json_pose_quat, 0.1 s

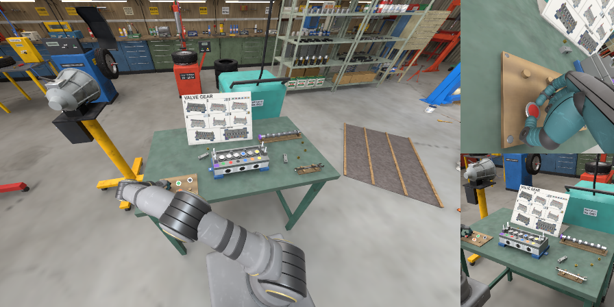R 468 340 14, 0 -1 -100, 74 -67 0, 11, tips 14 22 91, 15 54 92, 5 37 59. Base. Camera 19 140 652, 70 -18 -70, -24 -97 0
{"arm": {"position": [0.468, 0.340, 0.014], "rotation": [0.003, 0.914, 0.405, -0.002], "gripper": 0.011, "thumb": [0.014, 0.022, 0.091], "index": [0.015, 0.054, 0.092], "middle": [0.005, 0.037, 0.059]}, "base": [0.000, 0.000, 0.000]}

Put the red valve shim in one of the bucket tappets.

{"arm": {"position": [0.468, 0.339, 0.020], "gripper": 0.000, "thumb": [0.014, 0.027, 0.089], "index": [0.016, 0.047, 0.090], "middle": [0.005, 0.037, 0.056]}}
